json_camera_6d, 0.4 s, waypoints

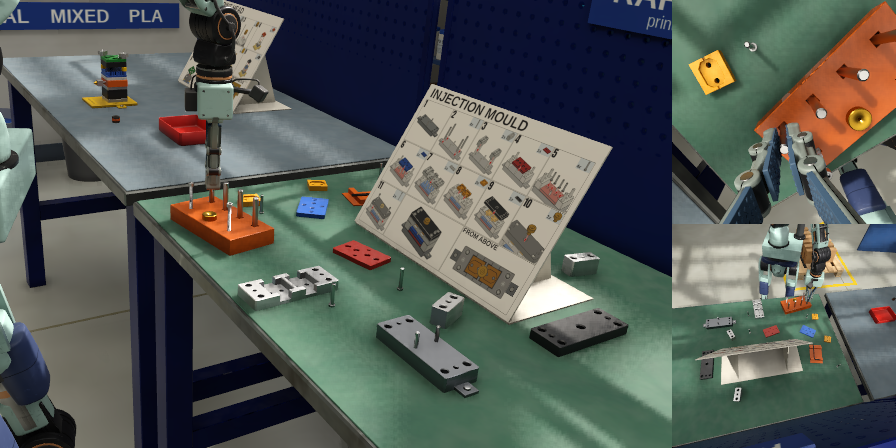R -230 -87 1376, -8 92 39, 22 40 -89, 9. Base. Camera 548, 8 -92 -39
{"arm": {"position": [-0.230, -0.087, 1.376], "rotation": [0.973, -0.015, 0.232, 0.219, 0.398, -0.891], "gripper": 0.009}, "base": [0.000, 0.000, 0.000]}

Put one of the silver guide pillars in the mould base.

{"arm": {"position": [-0.227, -0.120, 1.343], "rotation": [0.973, -0.015, 0.232, 0.218, 0.399, -0.891], "gripper": 0.000}, "base": [0.000, 0.000, 0.000]}
